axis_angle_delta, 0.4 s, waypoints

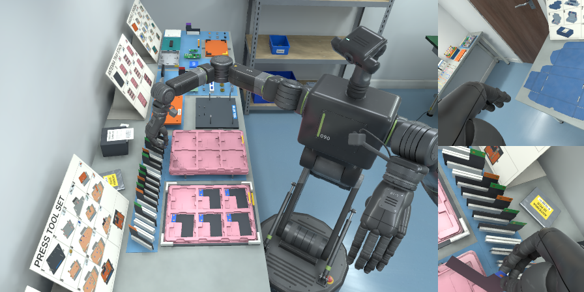R 315 -610 139, -28 24 -93, 85 -38 -36, 0, tips 15 42 124, 24 53 125, 7 53 125, -10 41 57, -22 41 51. L 606 165 487, 0 0 -100, -100 0 0, 96, tips 15 12 123, 21 -106 124, 4 -106 125, -13 -107 122, -28 -104 102. Base. Camera 1109 106 1095, -64 -37 -67, -53 85 4

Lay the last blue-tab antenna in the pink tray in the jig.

right position: 6.5 9.0 -1.7; rotation: 0.32 0.56 -0.77 25.8; gripper: 0.0; thumb: 0.1 1.2 -0.5; index: -0.1 -0.6 -0.2; middle: -0.1 -0.7 -0.3; ring: 0.0 0.0 0.0; little: 0.0 0.0 0.0
left position: 0.1 0.0 0.0
base: 0.0 0.0 0.0
